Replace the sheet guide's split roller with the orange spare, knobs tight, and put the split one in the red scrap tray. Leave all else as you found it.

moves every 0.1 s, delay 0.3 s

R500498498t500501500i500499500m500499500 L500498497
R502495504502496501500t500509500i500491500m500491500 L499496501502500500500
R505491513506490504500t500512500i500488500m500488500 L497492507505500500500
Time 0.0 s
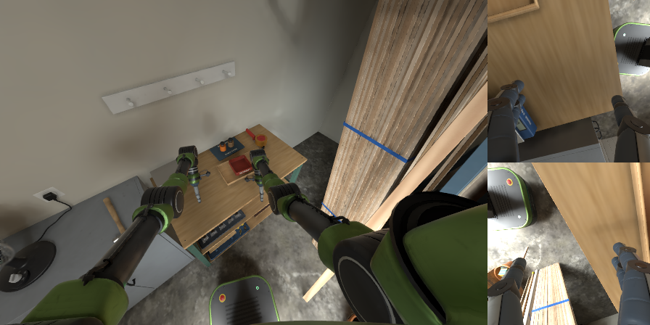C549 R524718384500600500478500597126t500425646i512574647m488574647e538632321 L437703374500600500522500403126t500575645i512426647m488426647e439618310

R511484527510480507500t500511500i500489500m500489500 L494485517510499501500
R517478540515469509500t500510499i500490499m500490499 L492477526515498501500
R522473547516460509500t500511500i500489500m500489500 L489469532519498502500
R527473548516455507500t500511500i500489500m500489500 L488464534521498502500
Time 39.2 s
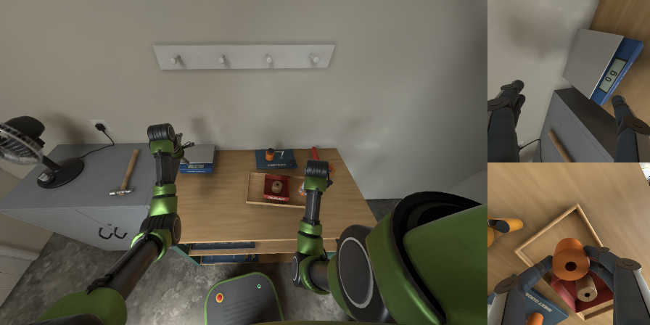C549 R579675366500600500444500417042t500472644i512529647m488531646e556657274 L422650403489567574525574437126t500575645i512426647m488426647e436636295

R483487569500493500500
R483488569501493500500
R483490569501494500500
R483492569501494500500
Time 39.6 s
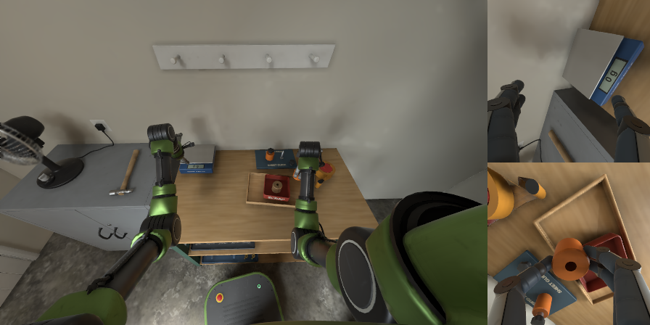C549 R574671387500600499451499413042t500472644i512529647m488531646e557651294 L422650402489567574525574437126t500575645i512426647m488426647e436636294

R483495568501495500500
R483497567501495500500
R485501560
R487504549
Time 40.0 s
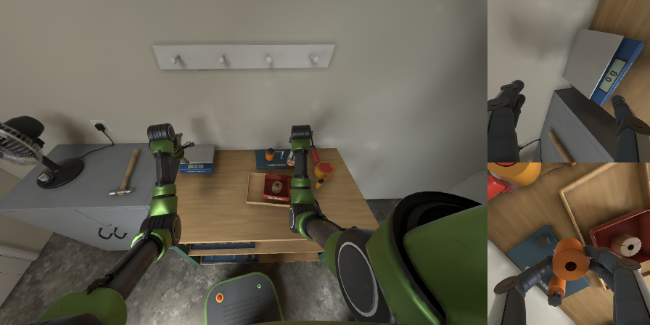C549 R569669409500600499457499410042t500472644i512529647m488531646e556641312 L422650402489567574525574437126t500575645i512426647m488426647e436636294

R491506536501499501500
R493506525
R496505515
hold
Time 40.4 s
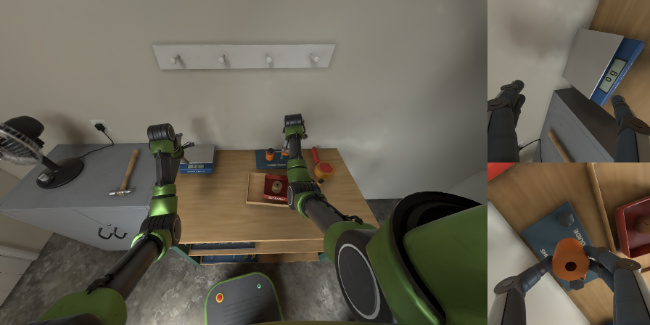C549 R565670427500600499460499409042t500472644i512529647m488531646e555629325 L423650402489567574525574437126t500575645i512426647m488426647e436636294

hold
hold
hold
hold
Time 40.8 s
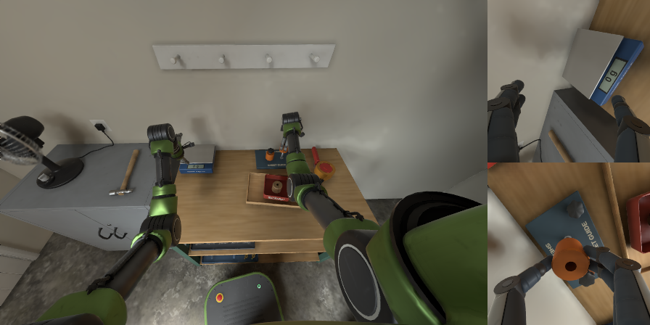C549 R564672431499600499460499408042t500472644i512529647m488531646e555626329 L423650402489567574525574437126t500575645i512426647m488426647e436636294

R501501499
R501504500t500532487i500472490m500470490
R501508500
R501510499
R500512499
R500513498
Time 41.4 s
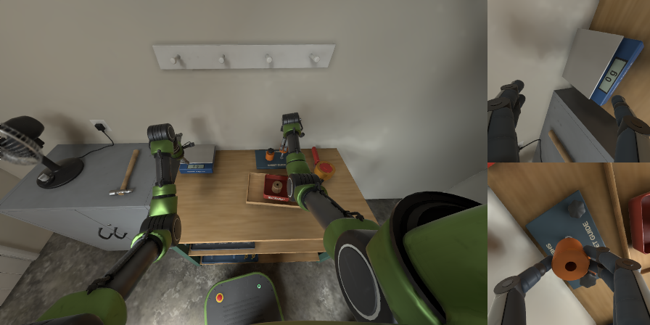C549 R564673431499600500460500408042t500472644i512529647m488531646e555626329 L422650402489567574525574437126t500575645i512426647m488426647e436636294

hold
R499505498
hold
hold
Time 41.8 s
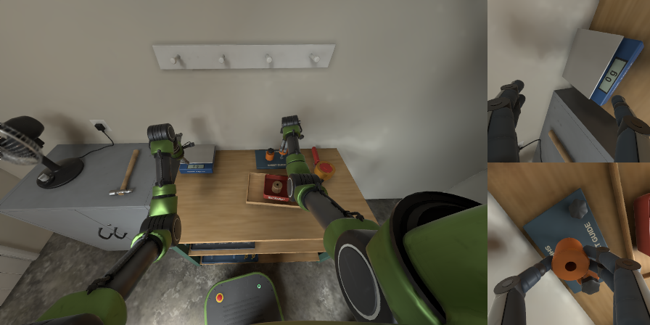C549 R564677431499600500460499408042t500472644i512529647m488531646e555626328 L422650402489567574525574437126t500575645i512426647m488426647e436636294

hold
R500505499
R500513499
R500520498
R500523498
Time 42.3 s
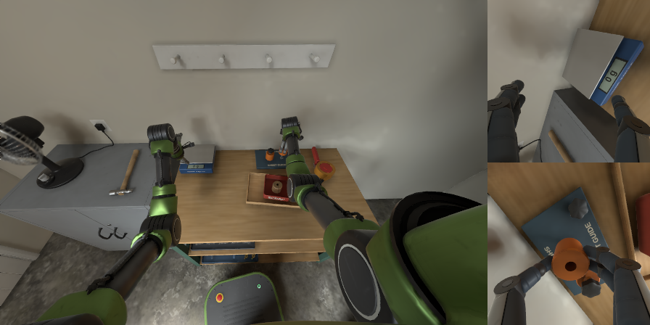C549 R564678431499600500460500408042t500472644i512529647m488531646e555626328 L422650402489567574525574437126t500575645i512426647m488426647e436636294

R500522498
R500518498
R499513499
R499508499
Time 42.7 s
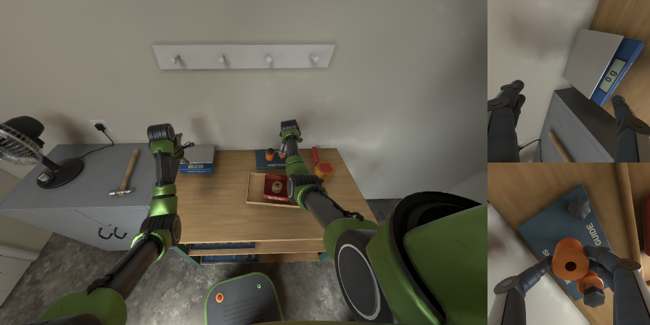C549 R564684431500600500460499408042t500472644i512529647m488531646e555626328 L422650402489567574525574437126t500575645i512426647m488426647e436636294

hold
hold
hold
hold
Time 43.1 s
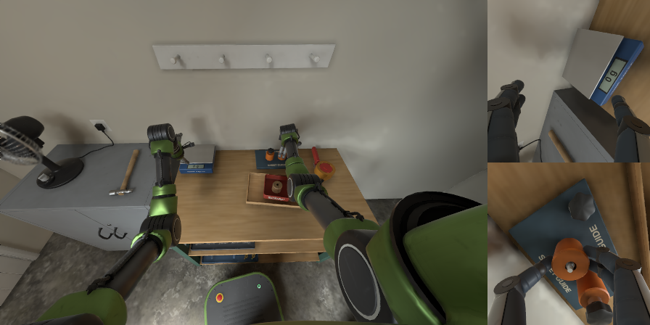C549 R564689431499600500460499408042t500472644i512529647m488531646e555626329 L422650402489567574525574437126t500575645i512426647m488426647e436636294

R500500498t500517496i500485496m500484496
Rt500499500i500499500m500499500
Rt500499500i500501500m500501500
R500498498t500498500i500503500m500503500
R499489498t500498500i500504500m500504500
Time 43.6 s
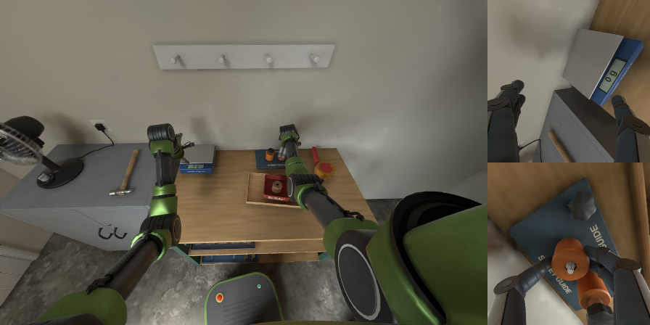C549 R564689432499600500460499408043t500470645i512529647m488532646e555626329 L422650402489567574525574437126t500575645i512426647m488426647e436636294

R500478497t500493500i500510500m500508500
R506468492t500489500i500510500m500509500
R515465485501502500500t500492500m500505500
R528476473500503500500
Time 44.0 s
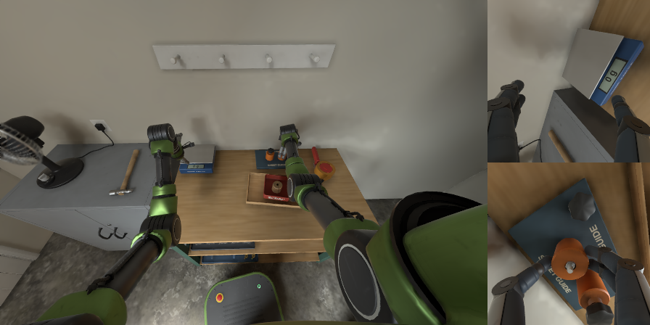C549 R564687431500600500460499408051t500467645i512534647m488536646e555626328 L422650402489567574525574437126t500575645i512426647m488426647e436636294

R536490466500504500500i500501499
R534504467500504500500t500499501
R525510475500503500500
R514509485
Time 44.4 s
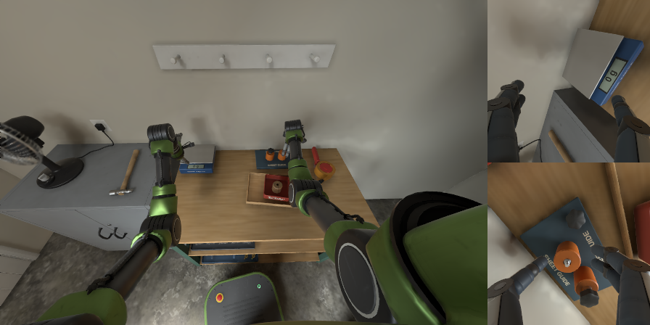C549 R571679425500600500458500409065t500459645i512541647m488541646e558632323 L423650402489567574525574437126t500575645i512426647m488426647e436636294

hold
R502501497
hold
hold
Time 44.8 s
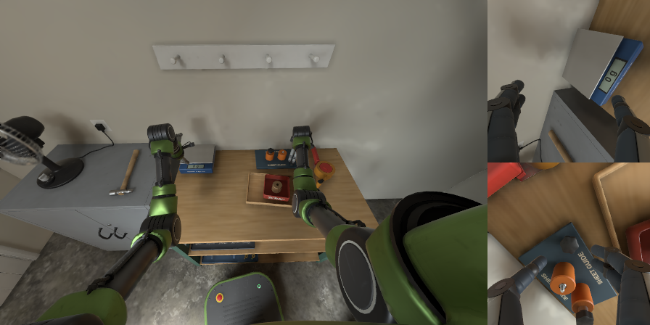C549 R578682419499600500455500411066t500458646i512541646m488541646e560637317 L422650402489567574525574437126t500575645i512426647m488426647e436636294

R501509499t500504499i500496500m500496500
R501519499t500505499i500495500m500495500
R501527499t500505500m500495500
R500528499t500505500i500495500m500495500
R500522499t500505500i500495500m500495500
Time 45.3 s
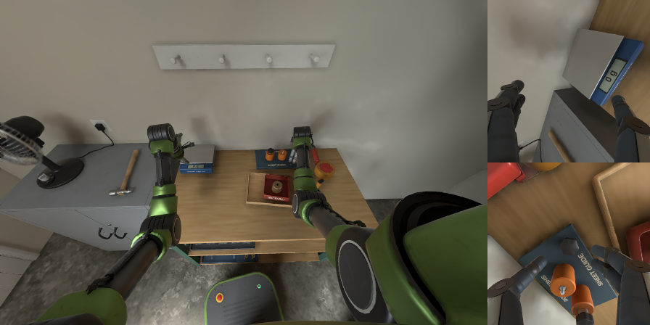C549 R578683419500600500455500411063t500459645i512540646m488539646e560637317 L422650402489567574525574437126t500575645i512426647m488426647e436636294

R500516499t500505500m500495500
R500509499t500505500i500496500m500495500
Rt500504500i500496500m500495500
Rt500504500i500496500m500495500
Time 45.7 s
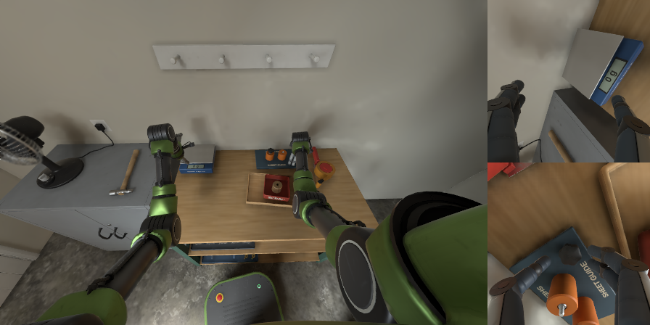C549 R578692419500600500455500411051t500465645i512534646m488534646e560637317 L422650402489567574525574437126t500575645i512426647m488426647e436636294

Rt500504500i500496500m500495500
Rt500504500i500496500m500495500
Rt500504500i500496500m500495500
Rt500504500i500496500m500495500
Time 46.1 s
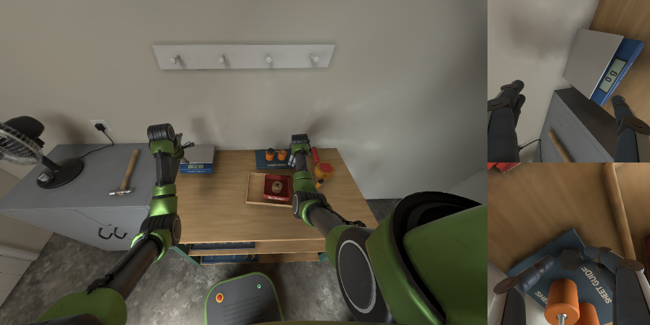C549 R579694419500600500455500411042t500470645i512530646m488528647e560637317 L422650402489567574525574437126t500575645i512426647m488426647e436636294

Rt500504500i500496500m500495500
Rt500504500i500496500m500495500
Rt500499500i500496500m500500499
Ri500496500m500500499
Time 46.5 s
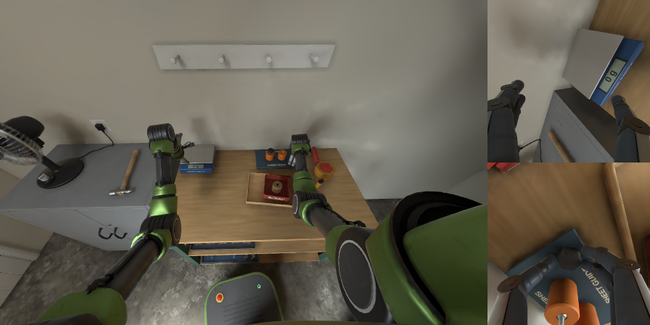C549 R578694419500600500455500411033t500475645i512526646m488523647e560637317 L422650402489567574525574437126t500575645i512426647m488426647e436636294

Rt500501500i500500501m500498500
Rt500515495i500492497m500489497
Rt500525490i500485494m500481494
R499494499i500484494
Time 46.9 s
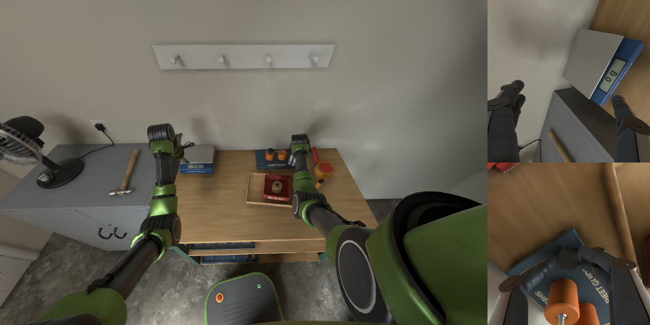C549 R578694419500600500455500411032t500474645i512522646m488523646e560637317 L422650402489567574525574437126t500575645i512426647m488426647e436636294

R499485499t500523491i500482494m500479493
R499470499t500523491m500478492
R499455499i500481493
R495450502500497500500t500524490m500477491
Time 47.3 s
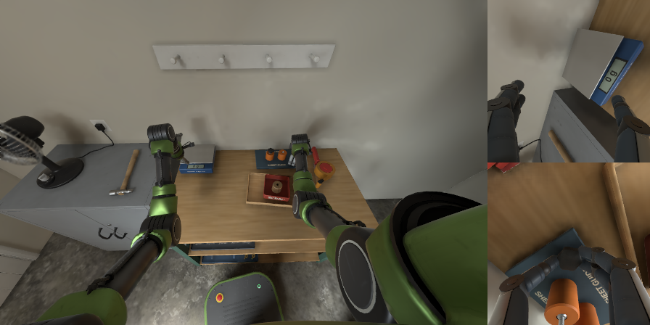C549 R578693419500600500455500411027t500478644i512522646m488522646e560637317 L422650402489567574525574437126t500575645i512426647m488426647e436636294

R489454507500493500500i500480493
R481467514500488500500t500525490m500476491
R473479521500484500500t500525489i500479492
R470491523499483500500t500526489m500475490
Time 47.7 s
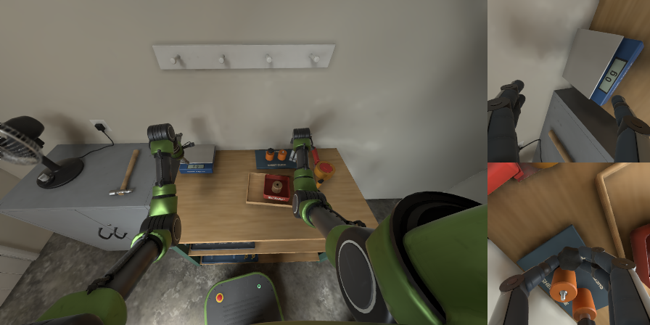C549 R578681420500600500456500410026t500478644i512522646m488522646e560636318 L422650402489567574525574437126t500575645i512426647m488426647e436636294

R470498523500485500500t500527488i500478492
R475502519500490500500
R482503513t500528487i500477491m500474489
R488502508
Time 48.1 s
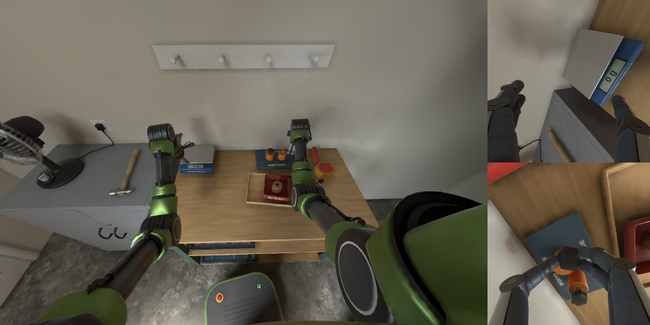C549 R570674426500600500472500404026t500478644i512522646m488522646e558630324 L422650402489567574525574437126t500575645i512426647m488426647e436636294

Rm500473488
Rt500529486i500476490m500472488
Rt500530486
Ri500475490
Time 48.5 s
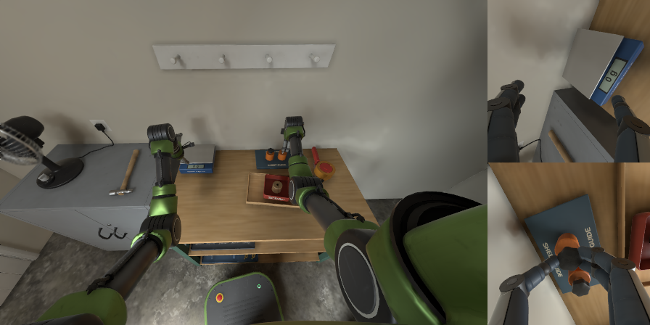C549 R564675431500600499478499402026t500478644i512521646m488522646e556627327 L423650402489567574525574437126t500575645i512426647m488426647e436636294

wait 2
R500501499
R500503499
R500505499
R500506499
R500507499
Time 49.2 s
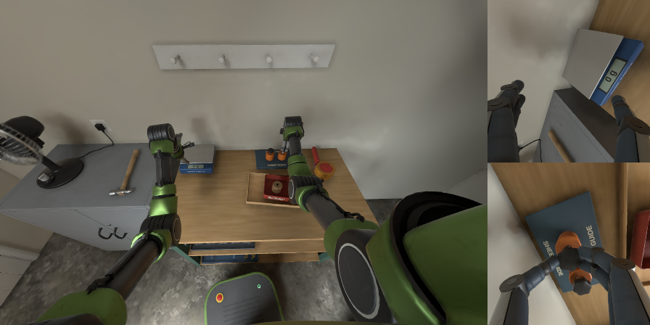C549 R564676431500600500478500402026t500478644i512521646m488521646e556627327 L422650402489567574525574437126t500575645i512426647m488426647e436636294

R500506498501502500500
R500504498501511500500
R500502498500523500500
R500500498500532500500
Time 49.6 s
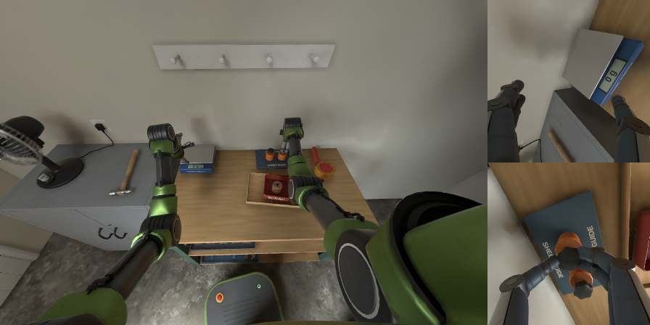C549 R564678431500600500478500402026t500478644i512521646m488521646e556627327 L422650402489567574525574437126t500575645i512426647m488426647e436636294

R500500498500534499500
R500500498501526499500
hold
hold
